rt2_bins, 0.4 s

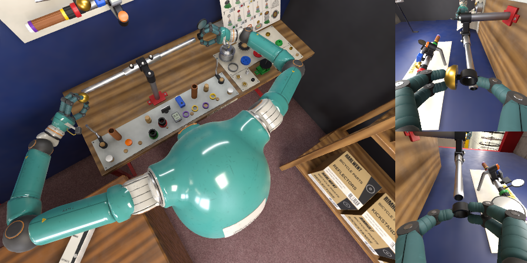R 568 -307 186, 45 89 5, -11 0 99, 23, tips 0 -21 130, 12 19 131, -12 18 131. L 512 288 210, 49 -87 0, 8 4 -100, 48, tips 0 34 135, 12 -32 134, -12 -30 133. Base. Camera -67 134 932, 28 -21 -94, -54 -84 3

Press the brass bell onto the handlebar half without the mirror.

0 128 128 128 128 128 128 239 128 128 128 128 128 127 128 128 128 164 147 118 122 124 121 189 128 128 128 128 128 128 128 128 128 128 128 128
